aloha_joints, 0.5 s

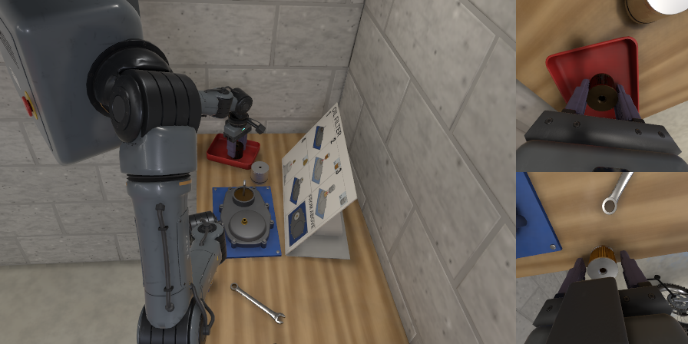R joints -21 33 -41 108 -24 -69 103, 156 -159 877, 0 0 -100, -51 -86 0, 66. L joints 20 -2 -3 55 4 -75 104, 524 220 881, 0 0 -100, -97 -25 0, 46. Torso joints 759. Base. Camera -156 -711 1879, 47 55 -69, 80 -59 7
[0.346, -0.032, -0.044, 0.959, 0.063, -1.307, 1.811, 0.49, -0.369, 0.574, -0.713, 1.884, -0.412, -1.196, 1.798, 0.70, 0.759, 0.000, 0.000, 0.000]

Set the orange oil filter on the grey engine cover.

[0.341, -0.031, -0.045, 0.976, 0.064, -1.320, 1.810, 0.68, -0.377, 0.573, -0.702, 1.896, -0.421, -1.204, 1.800, 0.48, 0.759, 0.000, 0.000, 0.000]
